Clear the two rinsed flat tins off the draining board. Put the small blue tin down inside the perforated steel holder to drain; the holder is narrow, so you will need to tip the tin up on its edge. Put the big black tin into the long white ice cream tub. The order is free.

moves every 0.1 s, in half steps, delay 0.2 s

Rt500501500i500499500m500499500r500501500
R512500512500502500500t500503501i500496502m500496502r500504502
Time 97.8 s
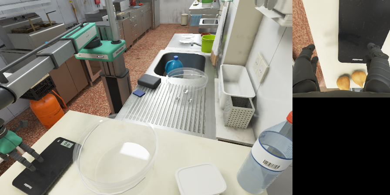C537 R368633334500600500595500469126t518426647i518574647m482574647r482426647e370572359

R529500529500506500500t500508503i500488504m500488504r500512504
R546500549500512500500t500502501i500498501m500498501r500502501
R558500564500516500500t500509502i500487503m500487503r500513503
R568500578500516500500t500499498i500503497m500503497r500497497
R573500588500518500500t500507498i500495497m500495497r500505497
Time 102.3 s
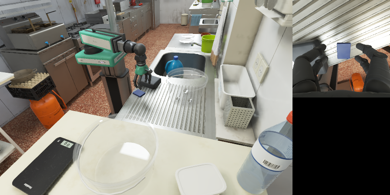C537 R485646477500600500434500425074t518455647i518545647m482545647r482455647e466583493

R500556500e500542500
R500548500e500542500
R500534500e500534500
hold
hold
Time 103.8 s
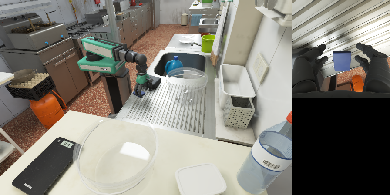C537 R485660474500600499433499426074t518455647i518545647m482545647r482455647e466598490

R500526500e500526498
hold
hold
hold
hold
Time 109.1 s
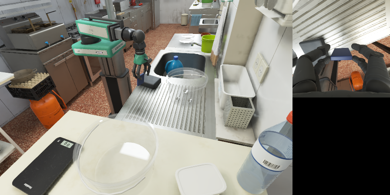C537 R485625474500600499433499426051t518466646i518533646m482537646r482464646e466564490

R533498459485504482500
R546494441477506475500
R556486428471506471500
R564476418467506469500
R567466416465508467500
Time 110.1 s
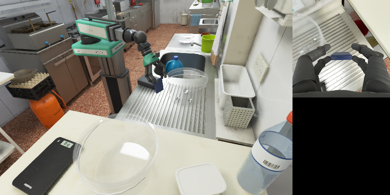C537 R513613439539580456425500434051t518466646i518533646m482537646r482464646e469563484

R580446430471508477500
R586450433475508481500
R590454435477508483500
R596460439482508487500
R600468445484508488500
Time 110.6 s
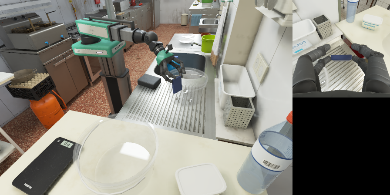C537 R535598419550556434420500439051t518466646i518533646m482537646r482464646e483563477

R604476449488508492500
R609484453492508496500
R613490455496508498500
R613494459500508498500
R607498463500506500500
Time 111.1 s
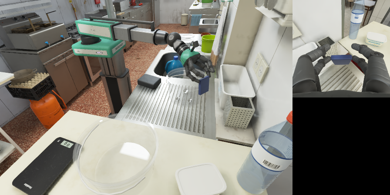C537 R565591404548545425416499446051t518466646i518533646m482537646r482464646e511564466

R597498465500506500500
R583500471500506500500
R571500476500504500500
R551500480500504500500
R536500487
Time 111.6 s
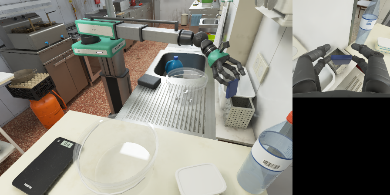C537 R592591395543545422413500451051t518466646i518533646m482537646r482464646e542563457

R520498495
hold
hold
hold
R504504490502500500500
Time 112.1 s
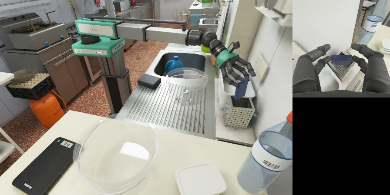C537 R598591392542545421412500453051t518466646i518533646m482537646r482464646e551563454

R509508480504500502500
R513518474508498504500
R511524476512498506500
R507526480512500508500
R508526486512500508500
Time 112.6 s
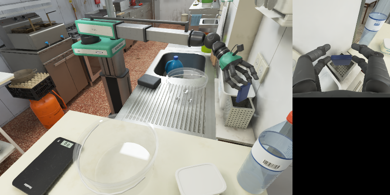C537 R600594388542549424412500452051t518466646i518533646m482537646r482464646e553563450

R506522490512500506500
R502516494508500504500
R500508498504500502500
hold
hold
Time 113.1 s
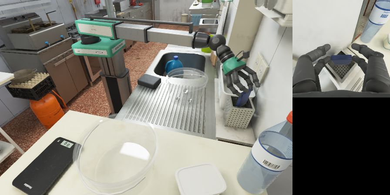C537 R602599385539559429412500452051t518466646i518533646m482537646r482464646e557563443

hold
R500504500
R500516500e500518500
R500534500e500532500
R502546500e502542500
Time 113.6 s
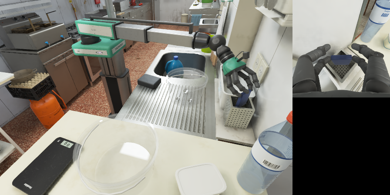C537 R602600385539559429412500452051t518466646i518533646m482537646r482464646e557564443

R502550500e502544498
R500544500e500544500
R498530500e498532502
hold
R500500502
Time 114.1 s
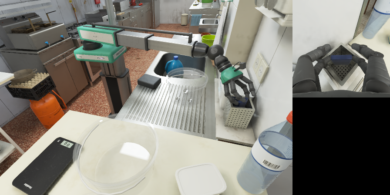C537 R602612385539559429412500452051t518466646i518533646m482537646r482464646e557575443

hold
hold
hold
hold
Rm500497500
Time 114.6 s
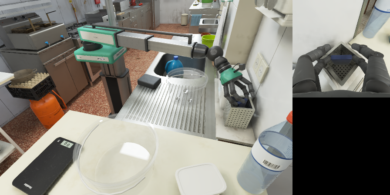C537 R602613385539559429412500452051t518466646i518533646m482537646r482464646e557576443

Rt500497500i500503500m500501500r500500501
Rt500493500i500508500m500504500r500496500
Rt500492500i500509500m500505500r500494500
Rm500505500
Rm500503500
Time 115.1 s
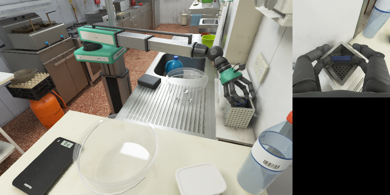C537 R602613385539559429412500452060t518462646i518537646m482539647r482462647e557576443

hold
hold
R500498500498500500500
R498490502494500498500
R496482506490500494500
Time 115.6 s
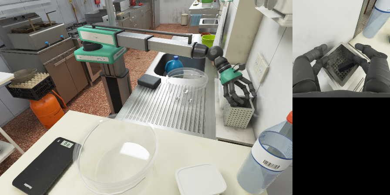C537 R602613385539559429412500452068t518458646i518542646m482542647r482458646e557576443

R494476510488500492500
R494474510488500492500
R496476508488500494500
R498482506490500496500
hold
